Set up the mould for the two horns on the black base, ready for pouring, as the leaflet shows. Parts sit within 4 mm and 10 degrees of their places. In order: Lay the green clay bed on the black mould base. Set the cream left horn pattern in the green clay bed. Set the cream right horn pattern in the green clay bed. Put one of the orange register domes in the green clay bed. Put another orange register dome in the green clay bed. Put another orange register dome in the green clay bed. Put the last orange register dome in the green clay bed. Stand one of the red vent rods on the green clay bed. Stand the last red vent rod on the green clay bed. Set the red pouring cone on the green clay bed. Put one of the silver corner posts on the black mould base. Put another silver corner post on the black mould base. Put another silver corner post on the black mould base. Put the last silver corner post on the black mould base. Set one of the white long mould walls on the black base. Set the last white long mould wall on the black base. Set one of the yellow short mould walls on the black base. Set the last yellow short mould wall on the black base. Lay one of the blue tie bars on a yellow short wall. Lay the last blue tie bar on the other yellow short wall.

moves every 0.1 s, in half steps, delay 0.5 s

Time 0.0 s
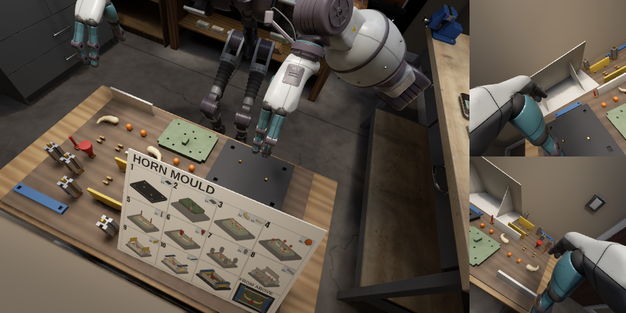C556 R419615415500600500467500406119t521486652i530630654m506630655e356609517 L535607344501600500534500594119t522514652i530370654m506370654e641606396

hold
L499482498
L501454498
L499422490502498499500
L500400479504498499500
L500394460508496498500e446438473
L502402443509494495500e447420478
Re499500502 L503420422513490494500e444418481
L506440402517488495500e441422484
L508462387519486494500e433426485
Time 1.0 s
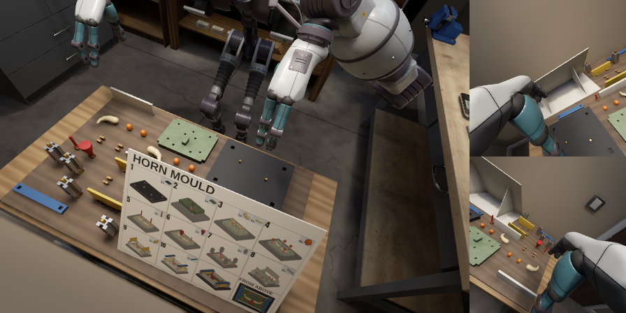C556 R419615416500600500467500406119t521486652i530630654m506630655e356609517 L535593342501600501533499594119t522514652i530370654m506370654e636601392

L510480380519484494500e424442483
L510498380517484495500
L509502384515486495500
L509510397515488495500
L507510414511490497500
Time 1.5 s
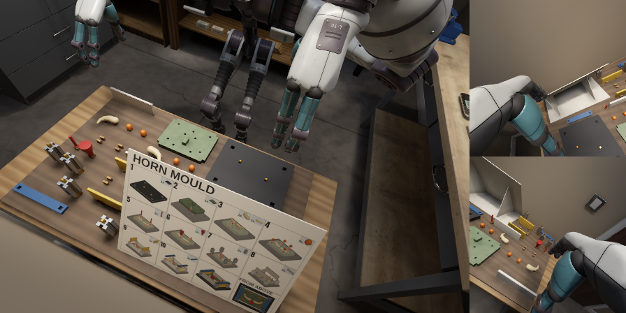C556 R418615416500600500467500406119t521486652i530630654m506630655e356608517 L536574325504599514526486596119t522514652i530370654m506370654e623585388

L505512427510490497500
L506512436508492498500
L505516446506494498500
L503518461503494497500
L502514479
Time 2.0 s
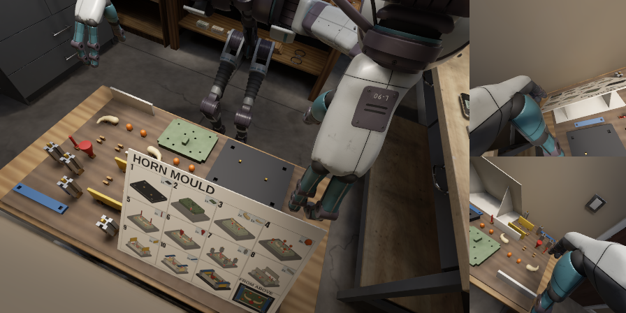C556 R418615415500600500467500406119t521486652i530630654m506630655e356608517 L538573295504594533513467593119t522514652i530370654m506370654e594571383

L502506491
hold
hold
hold
hold
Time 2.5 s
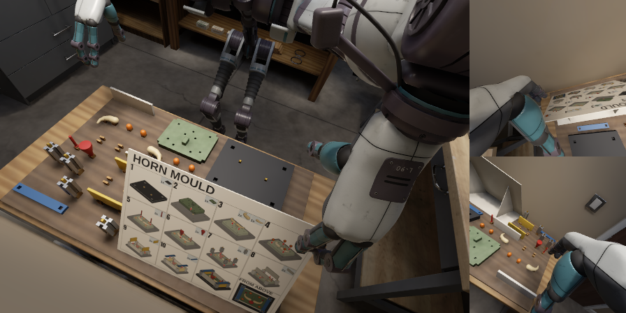C556 R418615415500600500467500406119t521486652i530630654m506630655e356608517 L539576284502592540507460592119t522514652i530370654m506370654e571564383

L498502499
hold
hold
hold
B500503503
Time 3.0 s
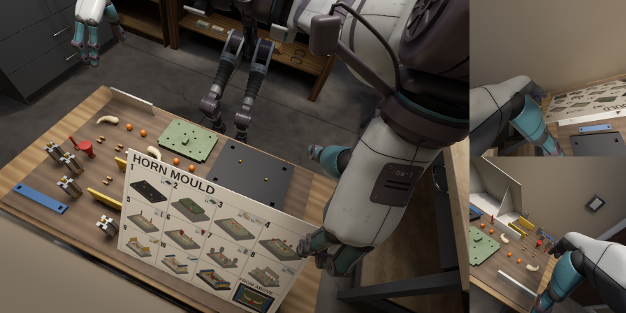C556 R419615415500600500467500406119t521486652i530630654m506630655e356608517 L539576284503592539507461592119t522514652i530370654m506370654e572564383

B501509509
B502517517
B503525524
B504530530
B504533533
B504533533
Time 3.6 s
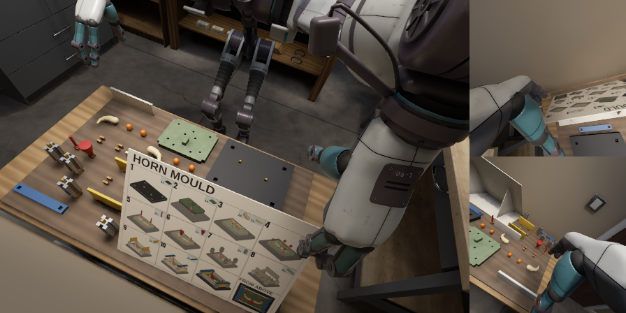C556 R419615415500600500467500406119t521486652i530630654m506630655e356608517 L540576284503592538506461592119t522514652i530370654m506370654e572564383

B503531530
B503526526
B502520520
B502512512
hold
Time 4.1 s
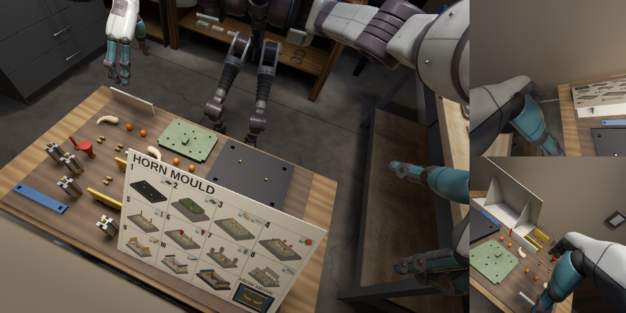C556 R448615396500600500478500403119t521486652i530630654m506630655e374608490 L583576279499592539496461592119t522514652i530370654m506370654e604564382

hold
hold
hold
hold
hold
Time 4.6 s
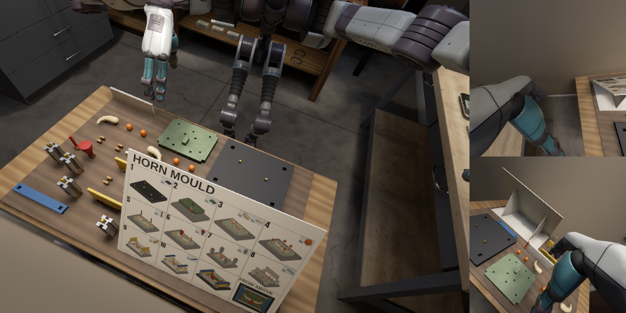C556 R466615387500600500484500401119t521486652i530630654m506630655e386608477 L608576278496592538491461592119t522514652i530370654m506370654e622564382

hold
hold
hold
Ri499500500m500495500
Ri496500500m500471496
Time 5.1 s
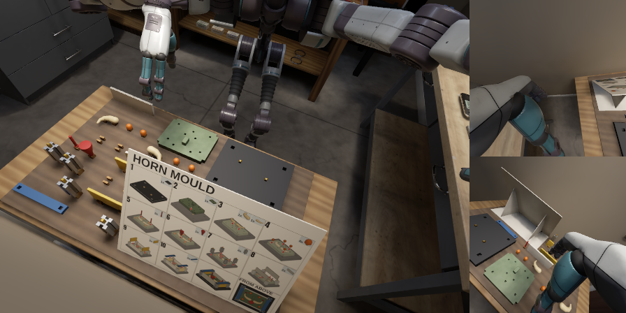C556 R465615388500600500483500401119t521486652i530630654m506630655e385608477 L606576279496592538491461592119t522514652i530370654m506370654e621564383

Ri494500499m501438475
Ri493500499m502436452
Rm502457447 L500500500
Rm502482466
Rm501495487
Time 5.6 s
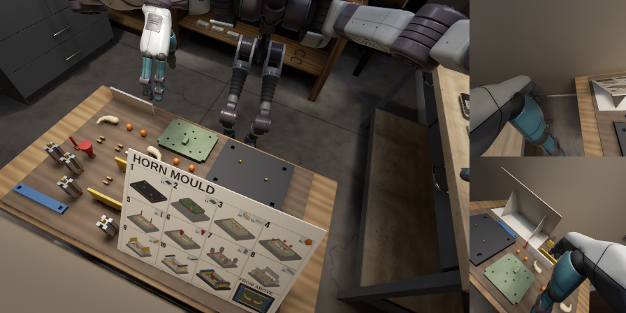C556 R465615388500600500483500401119t521486652i529629654m506622654e385608477 L606576279496592538491461592119t522514652i530370654m506370654e621564382

Rm501498493
hold
hold
hold
Lt502499500i500499500
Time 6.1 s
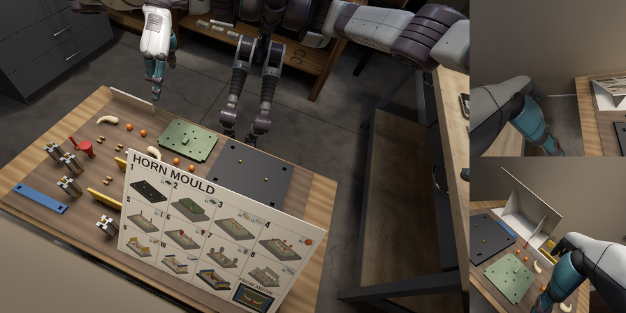C556 R465615388500600500483500401086t521486652i522629653m508555598e385608477 L606576279496592538491461592119t522514652i530370654m506370654e621564382

Lt529481503i501488495m500494499
Lt564446493i503477488m500479496
Lt573410470i506460473m500459487
Lt540391446i507463471m500451476
Lt491405445i505471474m501467481
Lt473441465i503487486m501483486
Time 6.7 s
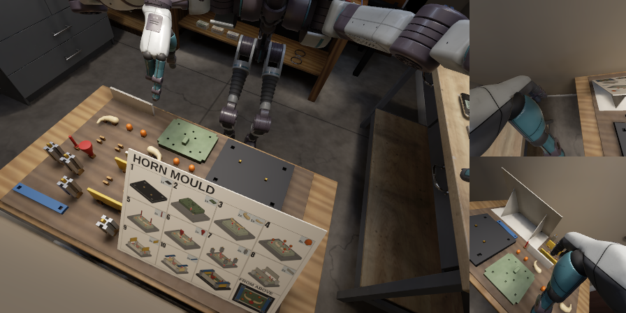C556 R465615388500600500483500401086t521486652i522629653m509555593e385608477 L606576279496592538491461592119t528510653i530369653m506369654e621564382

Lt483478487i501496496
Lt494498501i501506505m500515511
Lt494511514i502518515m500579526
Lt483519520i503531522m501627490
Lt469524518i503524516m501614439
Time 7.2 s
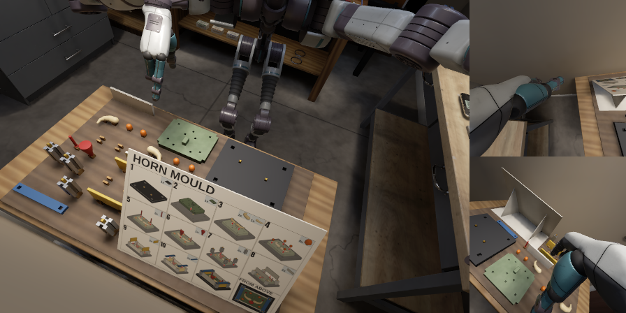C556 R465615388500600500483500401086t521486652i522629653m509555593e385608477 L606576279496592538491461592045t589388601i537328626m506317633e621564382

Lt470516511m502562430
Lt475505502i501505502
Lt482505499i500505502m500501490
Lt490507495i499507503m500499493
Lt500511499
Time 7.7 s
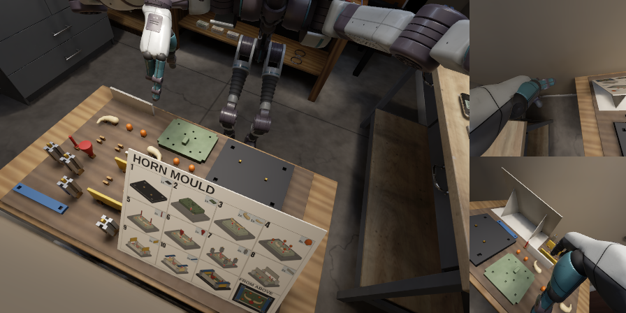C556 R465615388500600500483500401086t521486652i522629653m509555593e385608477 L606576279496592539491461592000t569398616i540353645m507438627e621564382

Lt499505500
Lt499503500
hold
L493496504
L476486518496504499500
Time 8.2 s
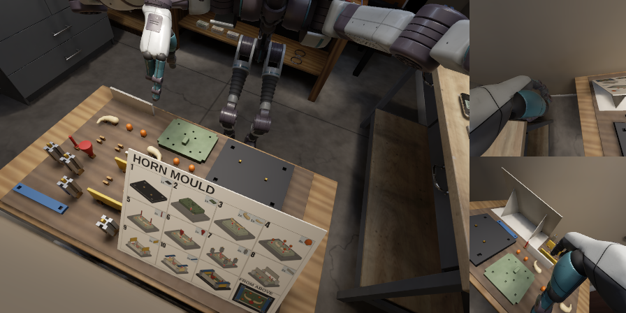C556 R465615388500600500483500401086t521486652i522629653m509555593e385608477 L606576279496592538491461592000t545402617i540363649m508450581e621564382

L456478534489508499500
L438478550485512500500
L424484561486514502500
L410488569484516503500e561530509
L403494573484518503500e551526510
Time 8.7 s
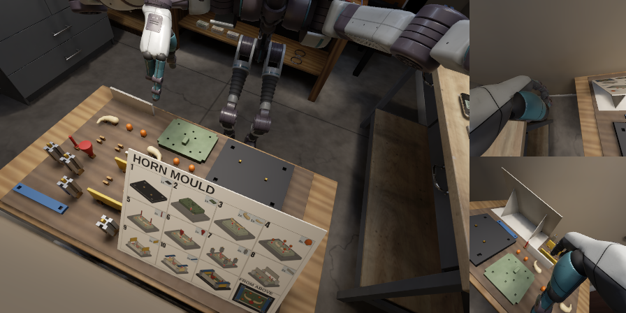C556 R464615388500600500483500401086t521486652i522629653m509555593e385608477 L604575280497593538492462592000t544404617i540364649m508450580e624565383

L402494578482518503500
L404498577482518503500
L406506575483518505500
L405514573485518505500e515526500
L408534570485518505500e516532499
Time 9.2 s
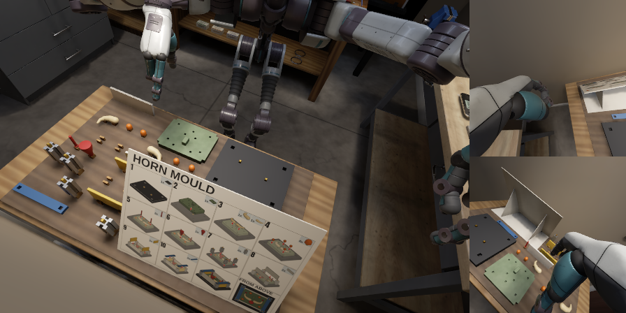C556 R465615388500600500483500401086t521486652i522629653m509555593e385608477 L585572295501597523504477597000t544404617i540364649m508450580e643573385

L416550567487516504500e516534499
L426572560489514505500
L436586551489512505500
L445598540491510505500
L454606535493508504500
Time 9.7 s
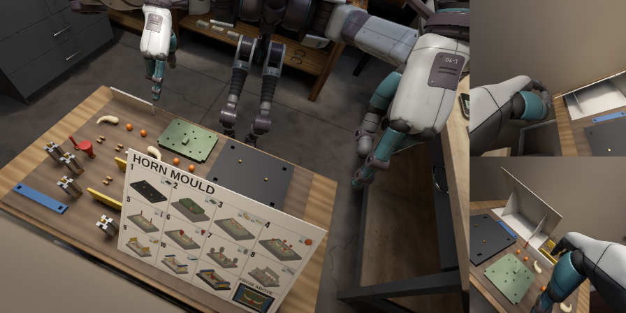C556 R465615388500600500483500401086t521486652i522629653m509555593e385608477 L563573311502600508518492598000t544404617i540364649m508450580e647579385

L463612530495508504500e520562502
L470614524497506503500e523560506
L477614520497506503500e516560506
L480616517e519564507
L485618513499504502500e515562508
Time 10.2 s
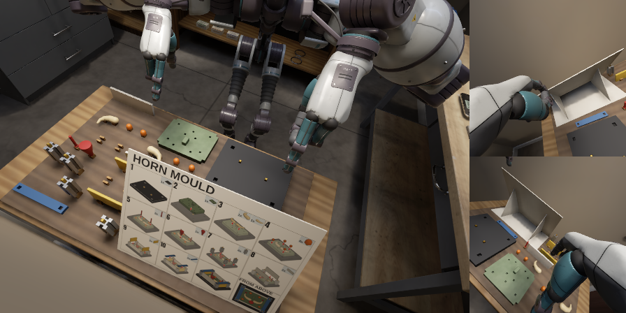C556 R465615388500600500483500401086t521486652i522629653m509555593e385609477 L546594324499600497529504596000t544404617i540364649m508450580e651591384

L488618510499502502500e516560510
L492618507498502501500e514560511
L494616506e512560511
L495612506e510558512
L497602503499500502500e510552514
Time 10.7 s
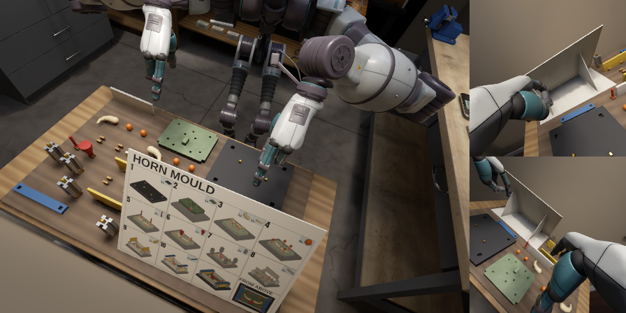C556 R465615388500600500483500401086t521486652i522629653m509555593e385608477 L539623330497600493533508594000t544404617i540364649m508450580e656607385

L498578501e505540511
L500556500e504526507
L500528500e501514504
L500510500
hold
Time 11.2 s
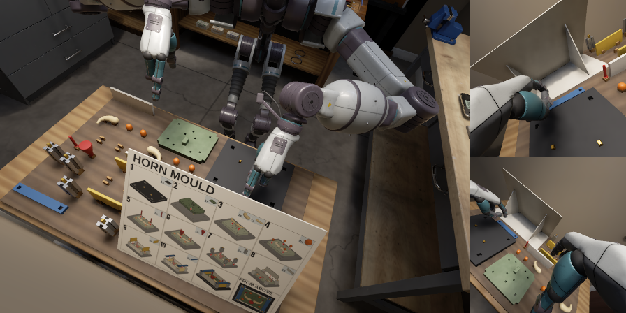C556 R465615388500600500483500401086t521486652i522629653m509555593e385608477 L537653331496600492534508594000t544404617i540364649m508450580e659622388

hold
hold
hold
hold
hold
